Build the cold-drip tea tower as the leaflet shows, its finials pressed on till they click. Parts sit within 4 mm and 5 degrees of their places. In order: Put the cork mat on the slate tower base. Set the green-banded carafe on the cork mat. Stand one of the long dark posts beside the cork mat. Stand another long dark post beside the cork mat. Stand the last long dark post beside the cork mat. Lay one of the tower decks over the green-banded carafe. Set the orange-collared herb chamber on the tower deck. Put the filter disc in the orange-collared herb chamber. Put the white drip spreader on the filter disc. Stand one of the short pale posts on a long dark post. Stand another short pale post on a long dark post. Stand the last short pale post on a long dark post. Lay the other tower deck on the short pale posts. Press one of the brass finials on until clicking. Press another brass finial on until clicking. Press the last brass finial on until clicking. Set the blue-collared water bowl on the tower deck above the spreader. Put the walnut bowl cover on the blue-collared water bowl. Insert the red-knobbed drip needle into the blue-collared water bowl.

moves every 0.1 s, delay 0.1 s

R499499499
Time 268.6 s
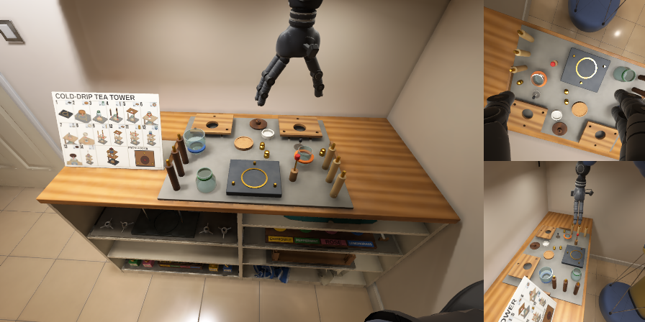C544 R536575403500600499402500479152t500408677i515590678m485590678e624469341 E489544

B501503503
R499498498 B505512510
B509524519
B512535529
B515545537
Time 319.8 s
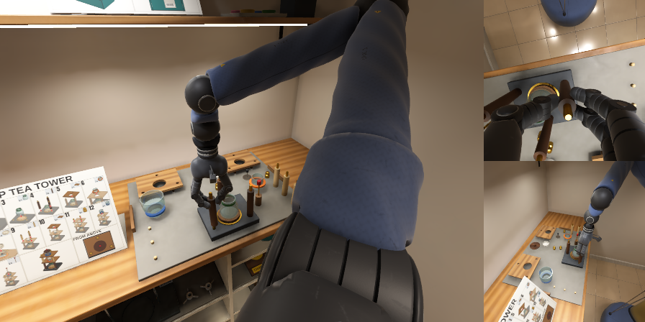C531 R477622390501600499402501479014t500482676i515518677m485519678e576493398 E438532

R501500499
R500501499
R499502499500500501500
R499503499
R500504499500500501500
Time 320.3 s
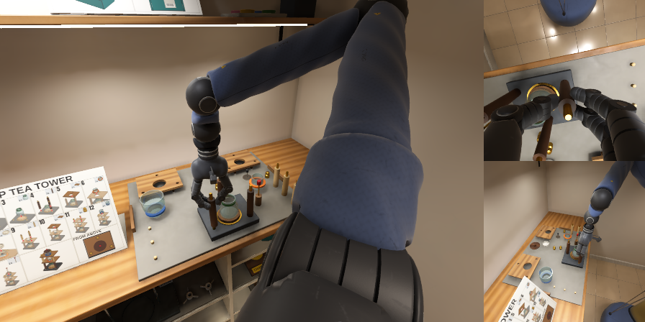C531 R477623390500600499402500479014t500482676i515518677m485519678e576494398 E438532

R500504498
R500504498
R501504498
R500504499
R500504499
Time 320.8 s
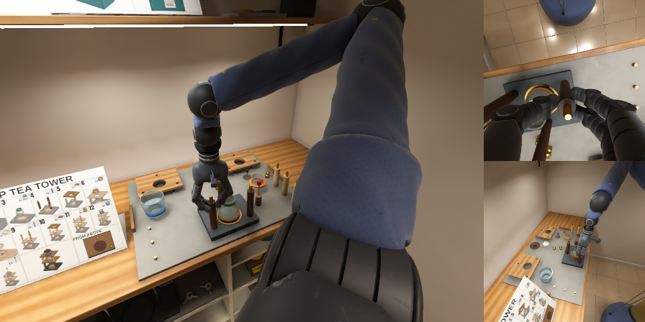C531 R477626390499600499402499479014t500482676i515518677m485519678e577496399 E438532

R500503499
R501502498
R501501498
R500501498
R500500499
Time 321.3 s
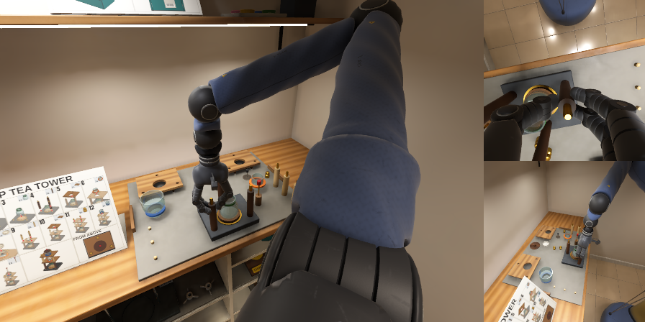C531 R477628390499600499402499479014t500482676i515518677m485519678e576498400 E438532

Rt500509497i500494498
Rm500490496
Rt500510496i500493498
hold
Rt500504498i500497499m500496498
R500498498t500499500i500501500m500501500
Rt500498500i500502500m500502500
R500497499t500497500i500503500m500503500
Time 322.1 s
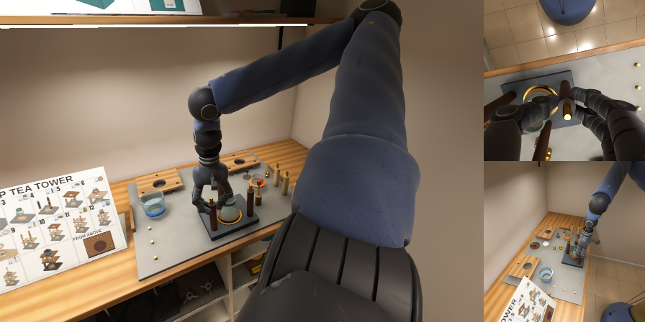C531 R477628390499600499402499479016t500480676i515519677m485520678e576498401 E438532

R500490499t500496500i500504500m500504500
R500481498t500490500i500510500m500510500
R500473498t500482500i500518500m500517500
R500468499t500476500i500525500m500523500
R496471502t500474500i500528501m500526500
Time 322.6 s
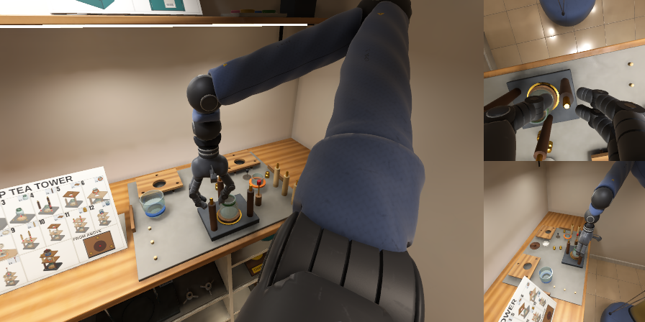C531 R477620390499600499402499479044t500466676i515532677m485533678e578494398 E438532

R489479506t500476500i500524500m500524500
R480488512i500515500e486503508
R472495518t500492500
R468499520i500503500e472505514
R467500520501499501500e471504513
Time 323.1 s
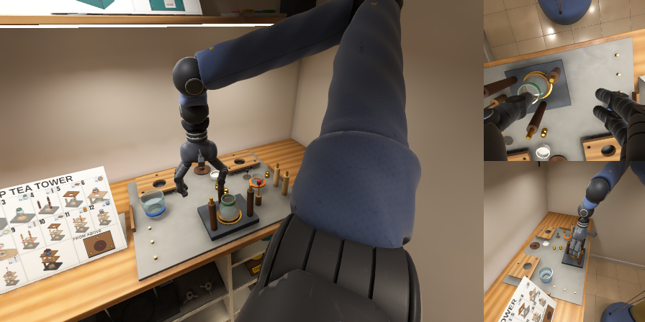C531 R467612397500600499402500479098t500439676i515559678m485560678e571489398 E438532

R469502520501498501500e470499510
R467503521501497501500
R464505523500496501500
R461507525500496500500
R459508527501495501500
